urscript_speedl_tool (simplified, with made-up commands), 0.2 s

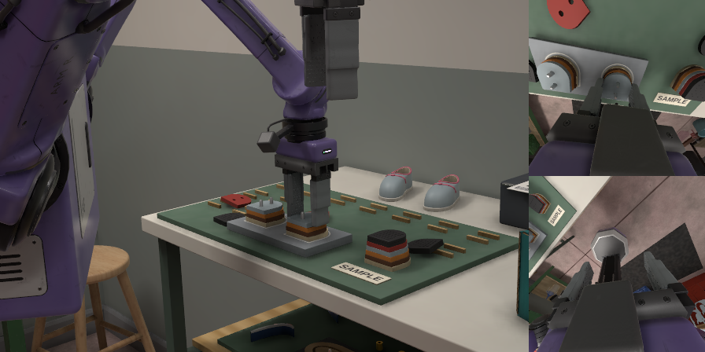R 61 96 768, 0 100 0, 15 0 -99, 94. L 53 353 1160, 0 100 0, 62 0 -78, 48. Camera 1274, -1 24 97, 100 4 0

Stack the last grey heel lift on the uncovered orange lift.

right: speedl(in_tool([0.000, 0.000, 0.000, 0.00, 0.00, 0.00]), a=5)
right: rq_move(0)
left: speedl(in_tool([0.000, 0.000, 0.000, 0.00, 0.00, 0.00]), a=5)
left: rq_move(93)
